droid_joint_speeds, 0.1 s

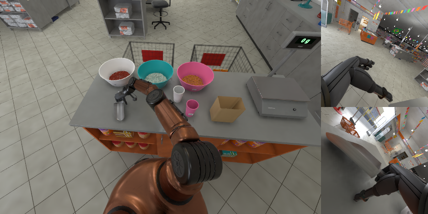R joints 28 95 49 26 -20 54 -94, 659 -171 21, 14 17 -98, 40 89 21, 22, tips 24 -5 105, 17 30 58, 4 30 55, -7 24 57. L joints 33 17 -11 120 121 48 -78, 498 396 347, 73 -63 -28, -64 -77 7, 81, tips 13 10 103, 18 -89 104, 3 -89 105, -11 -90 102. Torso joints 272. Camera 34 -46 770, 44 -37 -82, -64 -77 0

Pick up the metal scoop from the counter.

[0.04, -0.03, -0.01, 0.10, -0.01, -0.05, 0.02, 1.00, -0.006, 0.107, -0.020, 0.001, -0.007, -0.010, 0.000, 0.000, 0.000, 0.000, 0.000, 0.000, 0.00, -0.01, 0.00, 0.01, -0.01, 0.01, 0.00, 0.00, 0.000, 0.000, 0.000, 0.000, 0.000, 0.000, 0.000, 0.000, 0.000, 0.000, 0.000, 0.000, 0.000]
